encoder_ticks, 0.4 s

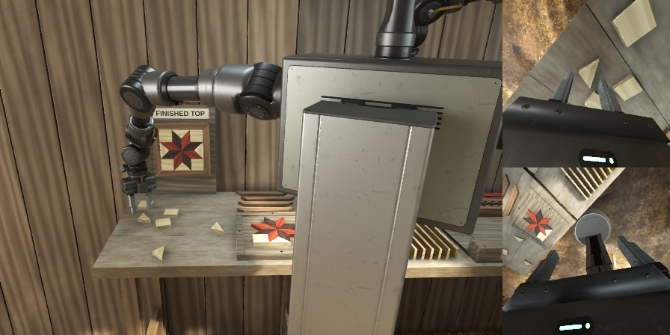R joints 131 0 -88 121 -68 36 -142, 317 13 453, 0 0 -100, 0 -100 0, 110. L joints 44 90 -102 65 -35 21 -39, 188 793 52, 0 0 -100, 91 -42 0, 46. Torso joints 862. Base. Camera -673 -91 654, 83 43 -35, 46 -89 2
3538,2052,1050,3420,1274,2453,435,110,2554,3067,883,2782,1655,2288,1609,46,862,0,0,2048

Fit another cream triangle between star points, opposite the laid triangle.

3538,2052,1050,3420,1274,2453,436,110,2520,3022,864,2732,1702,2312,1627,46,862,0,0,2048
